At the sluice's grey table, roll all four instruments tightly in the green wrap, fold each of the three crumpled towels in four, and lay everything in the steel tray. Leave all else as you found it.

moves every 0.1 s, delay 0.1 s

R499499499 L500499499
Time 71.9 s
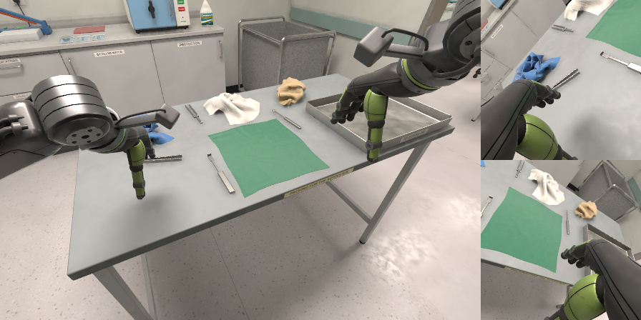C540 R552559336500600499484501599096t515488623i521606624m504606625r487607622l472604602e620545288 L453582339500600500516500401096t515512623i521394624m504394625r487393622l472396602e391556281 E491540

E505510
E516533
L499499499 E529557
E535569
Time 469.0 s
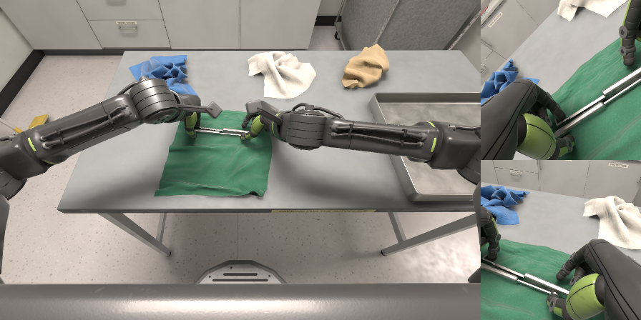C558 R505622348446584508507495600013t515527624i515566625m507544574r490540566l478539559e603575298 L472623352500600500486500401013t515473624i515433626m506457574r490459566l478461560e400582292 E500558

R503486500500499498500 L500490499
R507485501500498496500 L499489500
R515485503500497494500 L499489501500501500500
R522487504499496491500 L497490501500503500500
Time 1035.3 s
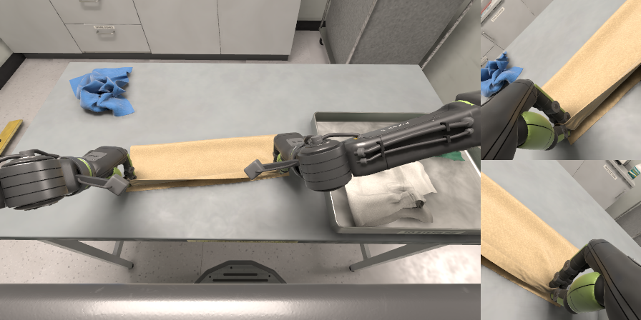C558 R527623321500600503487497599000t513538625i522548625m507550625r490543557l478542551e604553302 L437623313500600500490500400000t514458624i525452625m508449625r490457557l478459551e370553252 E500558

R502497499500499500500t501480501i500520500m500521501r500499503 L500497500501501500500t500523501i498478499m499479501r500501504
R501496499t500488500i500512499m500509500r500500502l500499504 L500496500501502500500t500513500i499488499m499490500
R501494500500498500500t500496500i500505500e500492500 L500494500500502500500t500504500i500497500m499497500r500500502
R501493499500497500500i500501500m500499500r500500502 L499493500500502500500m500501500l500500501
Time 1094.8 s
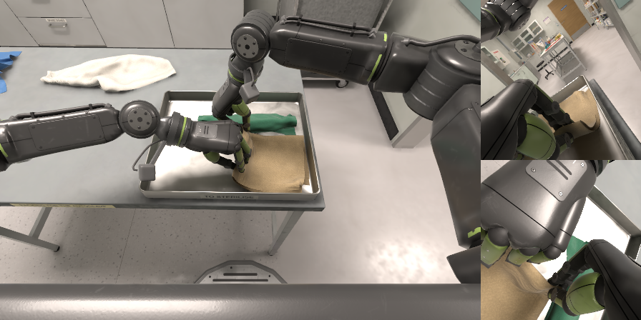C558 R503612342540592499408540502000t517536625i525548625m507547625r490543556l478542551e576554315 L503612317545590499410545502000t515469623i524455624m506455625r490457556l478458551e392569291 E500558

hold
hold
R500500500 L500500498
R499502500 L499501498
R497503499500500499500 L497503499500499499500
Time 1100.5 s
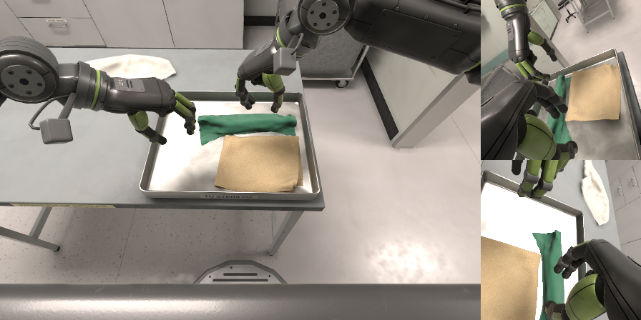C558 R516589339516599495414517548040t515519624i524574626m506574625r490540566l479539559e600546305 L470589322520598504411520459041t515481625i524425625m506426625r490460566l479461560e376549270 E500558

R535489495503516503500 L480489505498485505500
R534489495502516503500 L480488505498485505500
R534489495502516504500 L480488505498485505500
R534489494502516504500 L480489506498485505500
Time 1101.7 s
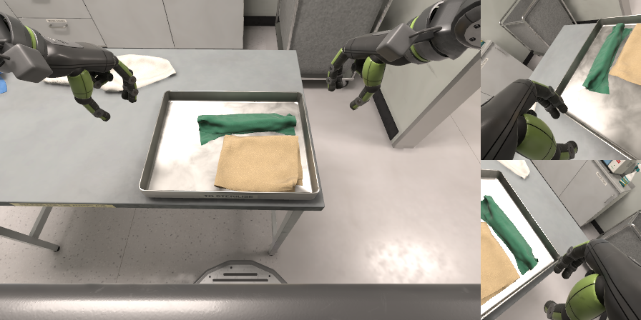C558 R552578334500600500459500591040t515519624i524574626m506574625r490540566l479539559e628544274 L445577329500600500448501415041t515481625i524425625m506426625r490460566l479461560e373543263 E500558

L500499499500500500500
hold
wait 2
R499499499
R498499499
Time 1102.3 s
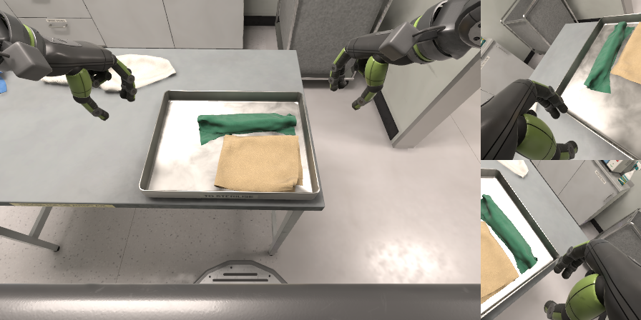C558 R553577334500600500459500591040t515519624i524574626m506574625r490540566l479539559e628544274 L445577329500600500448500414041t515481625i524425625m506426625r490460566l479461560e373542263 E500558

hold
hold
hold
L500499498 B500502500
B502508500
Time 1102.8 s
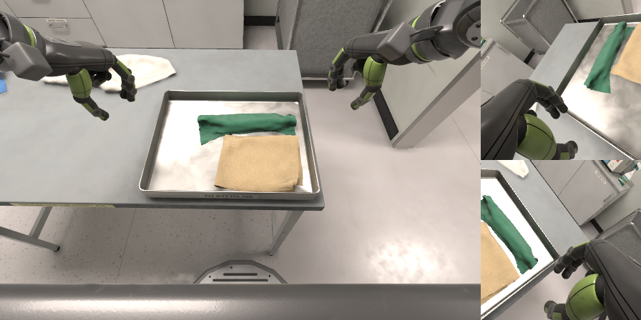C558 R552577334500600500459500591040t515519624i524574626m506574625r490540566l479539559e628544274 L445577329500600500448500414041t515481625i524425625m506426625r490460566l479461560e373542263 E500558

B504515500
B505523500
B506531499
B508538499
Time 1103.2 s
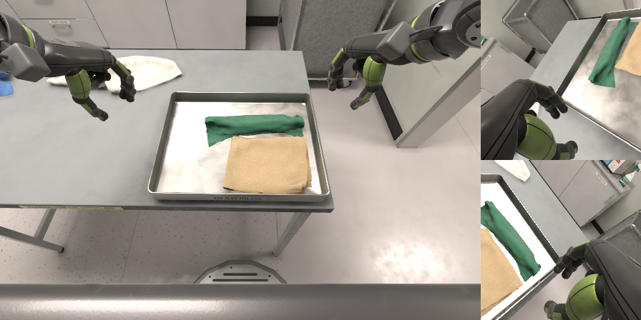C558 R552577334499600500459500591040t515519624i524574626m506574625r490540566l479539559e628544274 L445577329500600501448500414041t515481625i524425625m506426625r490460566l479461560e373542262 E500558

B510544499
L499500500 B511549500
B512554499
B513559499
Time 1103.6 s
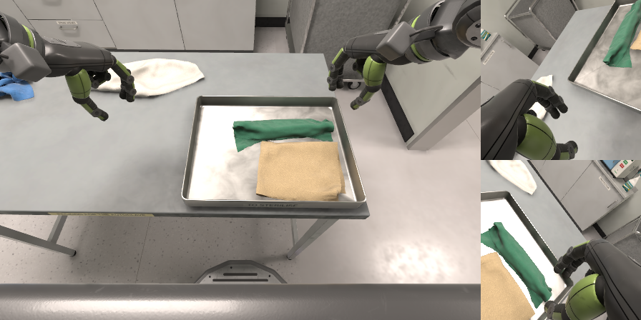C558 R552577334500600500459500591040t515519624i524574626m506574625r490540566l479539559e630544274 L445577329500600500448500414041t515481625i524425625m506426625r490460566l479461560e375542262 E500558

B514561499
B514563499
B514565499
B515566499
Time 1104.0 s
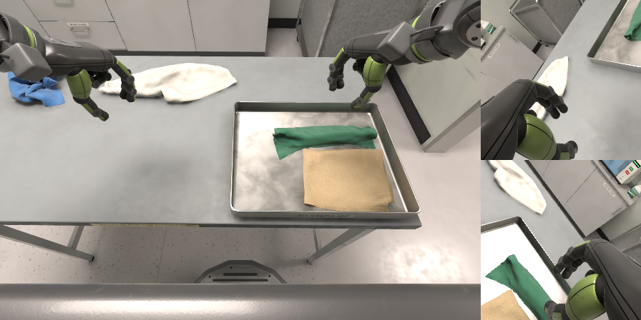C558 R552577334500600500459500591040t515519624i524574626m506574625r490540566l479539559e631544274 L445577329500600500448500414041t515481625i524425625m506426625r490460566l479461560e376542262 E500558

B515564499
B514562499
B513560499
B512557499
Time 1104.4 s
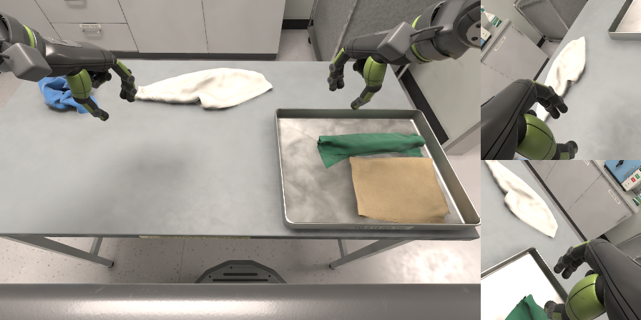C558 R552577334500600500459500591040t515519624i524574626m506574625r490540566l479539559e632544273 L445577329500600500448500414041t515481625i524425625m506426625r490460566l479461560e376542262 E500558

B511552499
B510547499
B509541499
B508534500
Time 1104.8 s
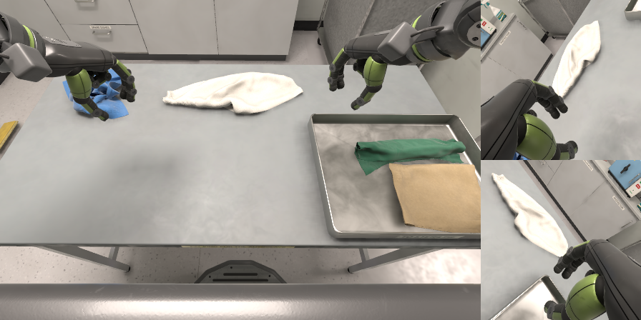C558 R553577334500600500459500591040t515519624i524574626m506574625r490540566l479539559e631544274 L445577329500600500448500414041t515481625i524425625m506426625r490460566l479461560e376542262 E500558

B507527500
B505520500
B502512499
hold
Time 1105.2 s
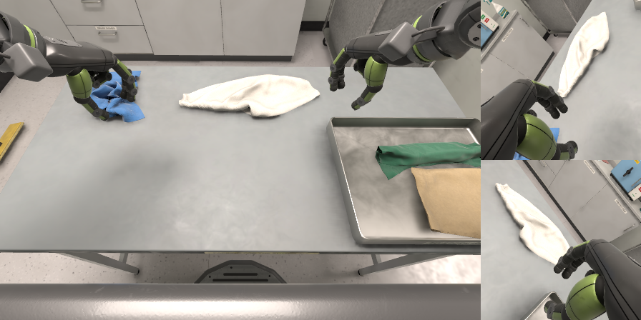C558 R553577334500600500459500591040t515519624i524574626m506574625r490540566l479539559e630544273 L446577328500600500448500414041t515481625i524425625m506426625r490460566l479461560e374542262 E500558

hold
hold
hold
hold
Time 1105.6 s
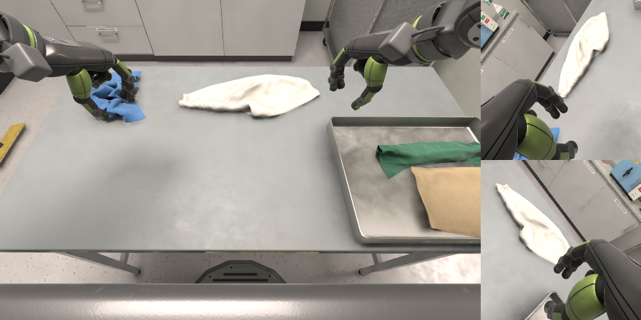C558 R552577334500600500459500591040t515519624i524574626m506574625r490540566l479539559e628544274 L445577329500600501448500414041t515481625i524425625m506426625r490460566l479461560e372542263 E500558

hold
hold
hold
R501499499 L501499499
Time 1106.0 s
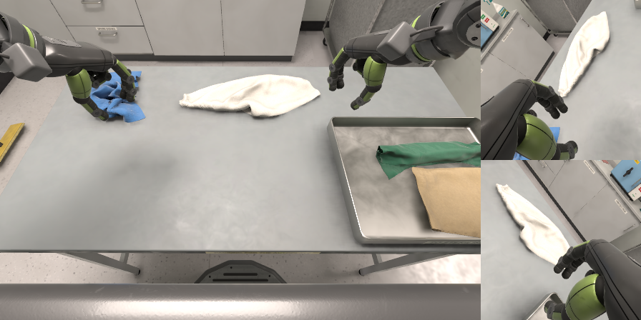C558 R552577334500600500459500591040t515519624i524574626m506574625r490540566l479539559e628544274 L445577329500600500448500414041t515481625i524425625m506426625r490460566l479461560e373542263 E500558

R501501503500499500500 L502501503500501500500
R502504508500498500500 L503505508500503500500
R504508516501495500500 L506510515500506500500
R505512523501493500500 L509513522501508499500
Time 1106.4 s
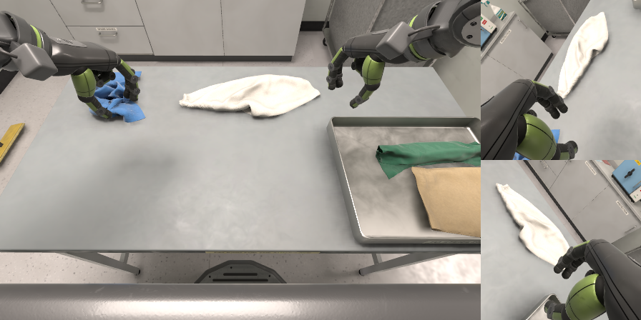C558 R553579337500600500457500590040t515519624i524574626m506574625r490540566l479539559e628545275 L446579331500600500446500416041t515481625i524425625m506426625r490460566l479461560e373543264 E500558

R506515530501492501500 L511517528501510499500
R507517534501491501500 L512520531501511500500
R508518535501491500500 L513521532501512500500
R507518534502491500500 L512521532501511499500
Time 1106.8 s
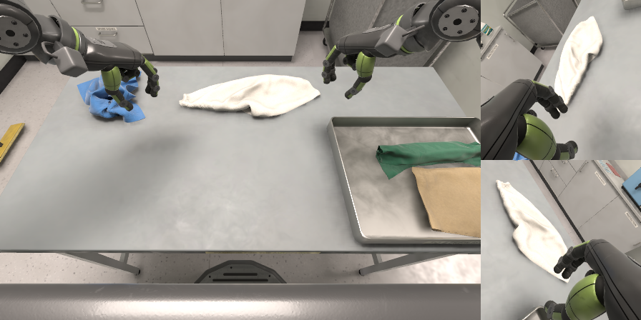C558 R555586351499600500446499584040t515519624i524574626m506574625r490540566l479539559e626548278 L451587344500600501433501426041t515481625i524425625m506426625r490460566l479461560e377544274 E500558

R506517532502492500500 L511520530501509499500e516506526
R506517530501494500500 L509518528501507499500e515505522
R504518528501496500500e487507517 L507517525501505500500
R502519526e487506516 L505517523
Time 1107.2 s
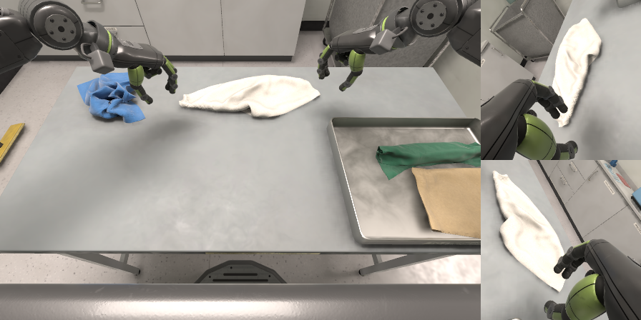C558 R558594365498600501437498578040t515519624i524574626m506574625r490540566l479539559e621552285 L455596357502600501424502435041t515481625i524425625m506426625r490460566l479461560e384547285 E500558

R502516526 L505515522
R502518524 L504516521
R501518524 L504515521501500499500
R501518524 L504515520
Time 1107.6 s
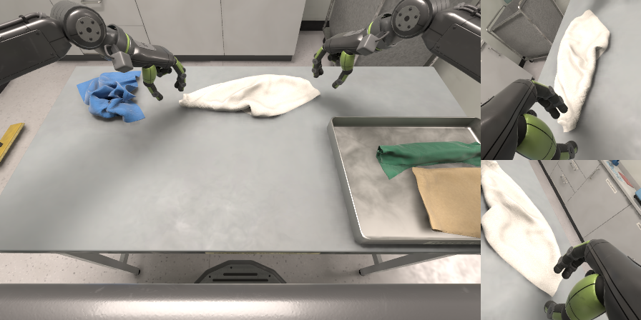C558 R558603376498600501436498577040t515519624i524574626m506574625r490540566l479539559e615555292 L457604367502600501423502436041t515481625i524425625m506426625r490460566l479461560e390550292 E500558

R501516521 L504513518
R501513517 L503511515
R501509512 L502508510
R501505507 L501504506
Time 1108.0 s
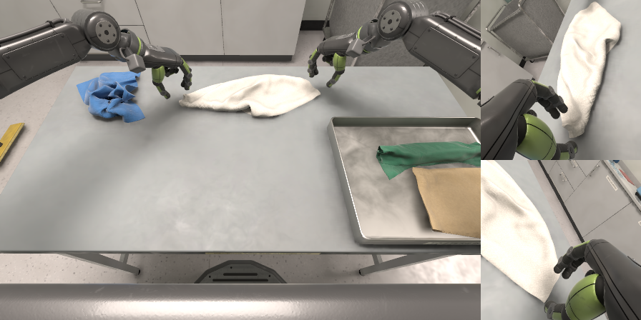C558 R559610385498600501436498577040t515519624i524574626m506574625r490540566l479539559e608559297 L459610375502600501423503436041t515481625i524425625m506426625r490460566l479461560e396554297 E500558

L500501502
hold
hold
hold
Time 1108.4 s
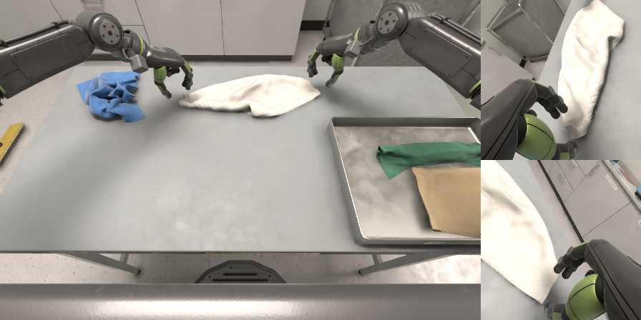C558 R559611387498600502436498577040t515519624i524574626m506574625r490540566l479539559e607560299 L459611376502600502423503436041t515481625i524425625m506426625r490460566l479461560e398555299 E500558

R499500500t500501500i500499500 L500499500500498500500t500506500i500494500m500493500
R499501501500501500500t500506499i500497499m500498499r500500499l500500499 L501500500500496500500t500507500i500493500m500492500
R498502501500502500500t500501500i500499500m500500501r500500501l501500500 L502502501500493500500
R497503501500503500500m500499500 L501504502500490500500
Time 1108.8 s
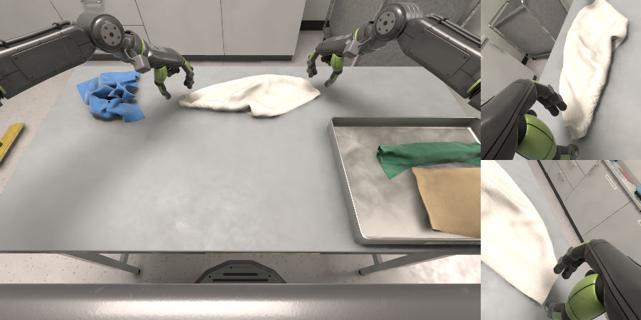C558 R559611387498600502437498578036t515522624i524573625m506573625r490540565l479539559e606560299 L459611377502600502426503433052t515486625i524420625m506419625r490460566l479461560e398555299 E500558

R496505502500503500500r500500501l500500501 L502505502500487500500
R496506502500503500500 L502505502500485500500e503493503
R496506502501504500500 L502505503500485500500
R496506502501504500500 L502505503500485500500
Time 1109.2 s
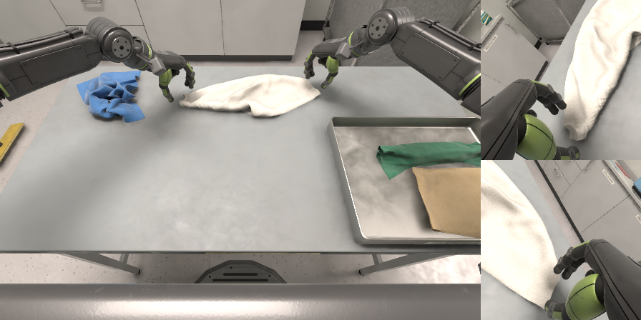C558 R557614388498600502441498580038t515520624i524573625m506573625r490540566l479539560e605561300 L460614378502600502441502419055t515488625i524418625m506418625r490460566l479461560e398553299 E500558

R496505502500504500500 L502506503500485500500
R497505502500503500500 L502507502500487500500
R497506501500502500500 L501506501500491500500
R499507500 L500506500500494500500
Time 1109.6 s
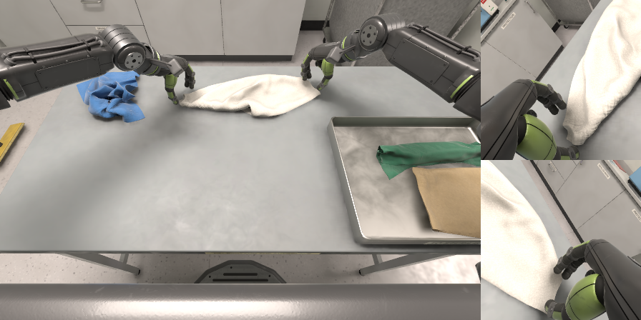C558 R556617390498600502445497583038t515520624i524573625m506573625r490540566l478539560e603562301 L461617380501600502458502409055t515488625i524418625m506418625r490460566l479461560e400552301 E500558

R499507500500501500500 L500506500
R500507499 L500507499
R500506499 L500506499
R500505499 L500505499
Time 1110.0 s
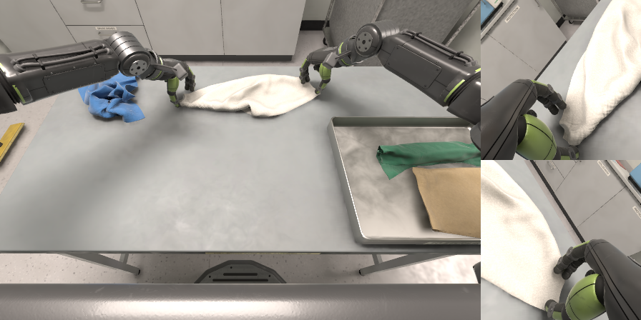C558 R556621390498600502446498584038t515520624i524573625m506573625r490540566l478539560e602563301 L460620380501600502462502408055t515488625i524418625m506418625r490460566l479461560e401554301 E500558

R499503499 L500502499
R500502499 L500501499
R500502499 L501502499
R500502499e498499501 L500503499
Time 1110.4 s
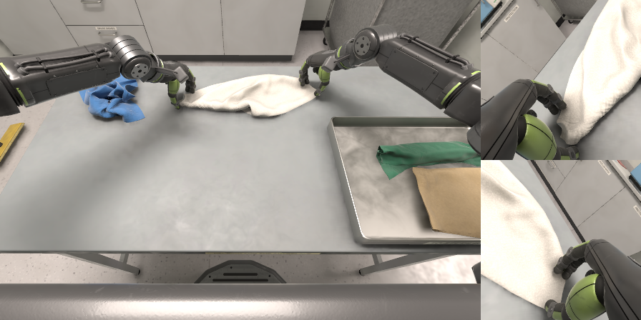C558 R556623390498600502446498584038t515520624i524573625m506573625r490540566l478539560e602564301 L461622380501600502462502408055t515488625i524418625m506418625r490460566l479461560e401555301 E500558

R499503499 L500503498
R500502499 L500502498
L500501499
hold
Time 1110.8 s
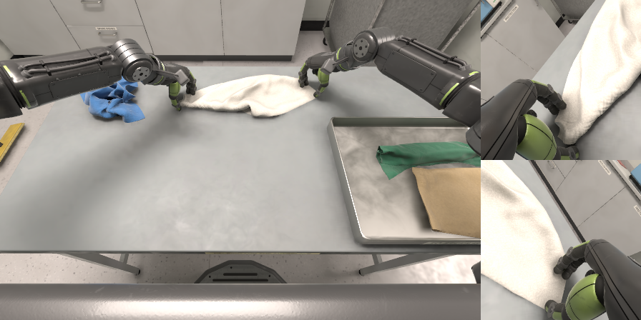C558 R555624390498600502446497584038t515520624i524573625m506573625r490540566l478539560e602564302 L461623380501600502462503408055t515488625i524418625m506418625r490460566l479461560e401556302 E500558

hold
Rt500505500i500495500m500496500 Lt500493500i500505500m500505500
hold
Ri500495500m500496500 Li500505500m500505500
Rt500504500i500494500m500496500 Lt500495500i500505500m500505500
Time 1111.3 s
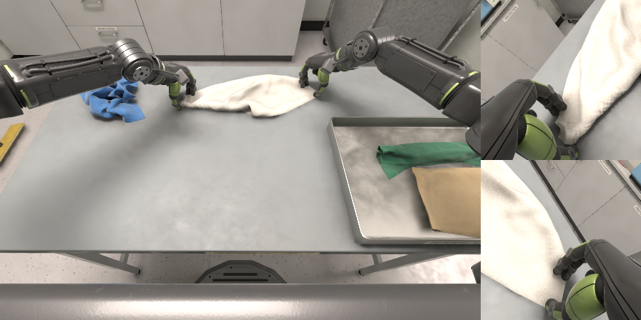C558 R556624390498600502446498584032t515523624i524570626m506570625r490540566l478539560e602565302 L461623380501600502462502408049t515485625i524422625m506421625r490460566l479461560e402556302 E500558

Rt500504500m500496500 Lt501495500m500505500
Ri500494500m500496500 Li500504500m500505500
Rt501504500i500494500m500496500 Lt500495499i500504500m500505500
Rt501504500i500494500m500496500 Lt500495499i500504500m500505500
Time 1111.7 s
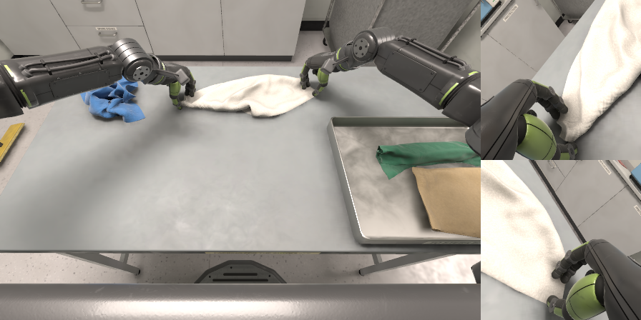C558 R556624390498600502446498584023t514527624i524564626m506565625r490540566l478539560e602565302 L461623380501600502462502408040t515482625i524427625m506427625r490460566l479461560e402556302 E500558

Rt500504500i500494500m500496500 Lt500495500i500504500m500505500
Rt500504500i500494500m500496500 Lt500496500i500504500m500505500
Rt500504500i500494499m500496500 Lt500496500i500504500m500505500
Rt500505500i500493499m500495500 Lt500495500i500504500m500505500
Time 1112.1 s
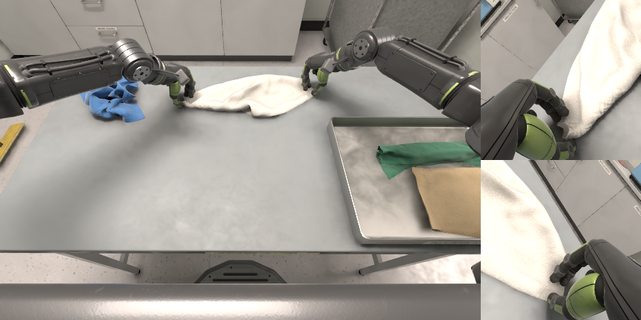C558 R555624390498600502446498584013t515531624i524557626m506561625r490540566l478539560e602565302 L461623380501600502462502408031t515479624i523432625m506433625r490460566l479461560e402556302 E500558

Rt500505500i500494499m500495500 Lt500495500i500504500m500505500
Rt500505500m500495500 Lt500495500i500504500m500505500
Rt500505500i500496499m500495500 Lt500494500i500504500m500505500
Rt500506500m500495500 Lt500494500i500504500m500505500
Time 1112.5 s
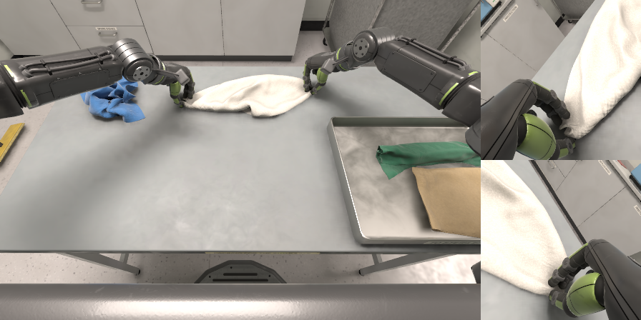C558 R555624390498600502446497584002t515535625i524549625m506556625r490540566l478539560e602565302 L461623380501600502462502408022t515475625i524437625m506439625r490460566l479461560e402556302 E500558

Rt500507500m500494500 Lt500494500i500504500m500505500
Rm500494499 Lt500494500i500504501m500505500
Rt501509498i498498500m499496498 Lt500493500i500504501m500506500
Rt502521492i497493497m499491494r500500497l501501498 Lt500493500i500505500m500506500
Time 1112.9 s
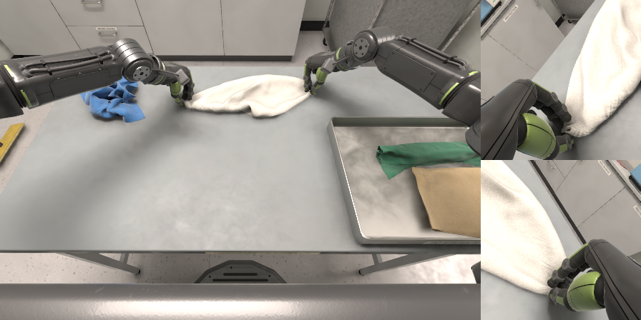C558 R555624391498600502446497584000t515537626i525549625m507552627r490540566l478539560e602565302 L461623380501600502462502408012t515470625i524441625m506444626r490460566l479461560e402556302 E500558

Rt503530487i495487495m498487493 Lt500493499i500507499m500506499
Rt504530486i495486494m499487493r500500497l501500497 Lt500492499i500507499m500505499
Rr500500497l500500497 Lt500492499i500506499
Ri495487494r500500497 Lt500496499i500506499m499502499
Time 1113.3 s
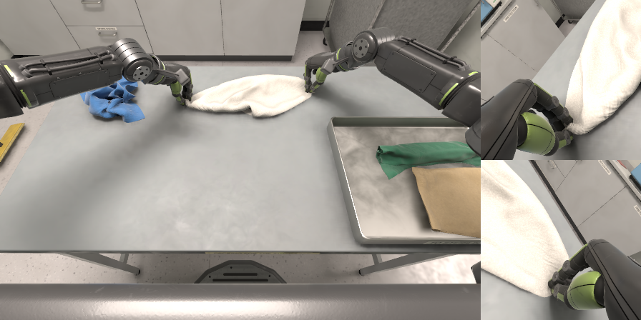C558 R555624390498600502446497584000t516544624i524548625m508549625r490540564l479540558e602565302 L461623381501600502462503408002t515466625i524447626m507450626r490460566l479461560e402556302 E500558

Ri494490495m499488493r500500497l500500498 Lt501485496i498507498m499508497r500500499l500500499
Rr500500497l501501498 Lt502474490i496511495m498513493r500500497l500500497
Rl501501498 Lt504466485i495515494m498517491
Rr500501497l500501498 Li495515493r500500497l501500497
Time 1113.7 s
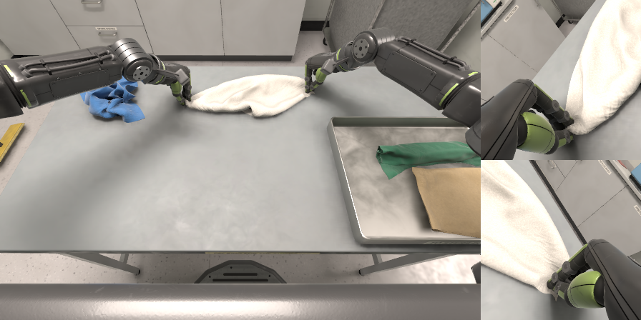C558 R556624390498600502446497584000t516548623i525547624m506547624r491540560l479540555e602565302 L461623381501600502462503408000t515465626i524450626m507450626r490460565l479461559e402556302 E500558

R499500499i494488494l500500498 Lt504466485r500500497l501499498
Rl500500498 Li492513494m498517490l501499498
Rr499501499l500501498 Lr500500497l500500498
Ll500500498
Rr499501499 Lr500499497l500500498
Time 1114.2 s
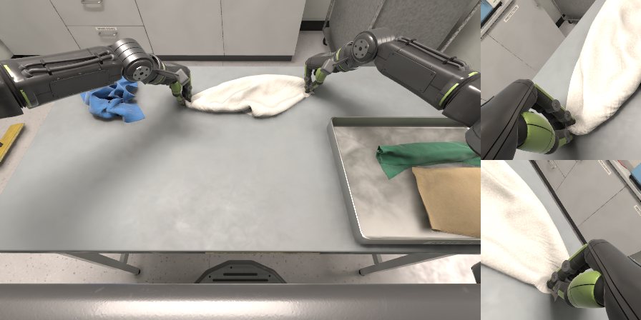C558 R555624390498600502446497584000t516548623i525547625m506547624r490541557l479541551e602565302 L461623381501600502462503408000t515465626i527451625m506450627r490460560l479460555e402556302 E500558

Rr500501499 Ll500499498
Rr500502499 Lr500499498l500499498
Lr500499498l500499498
hold
Lr500499499
Lr500498499
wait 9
R500495499 L499497498
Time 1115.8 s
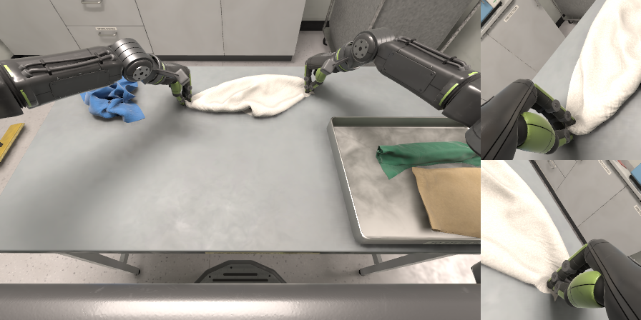C558 R555624390498600502446497584000t516548623i525547625m506547624r490543556l478542551e602565302 L461623381501600502462503408000t515465626i527451625m506450627r490457556l478459551e402556302 E500558

R500490499 L499492498
R499486499 L500487499
R499486499 L500486499
R500487499 L500486499
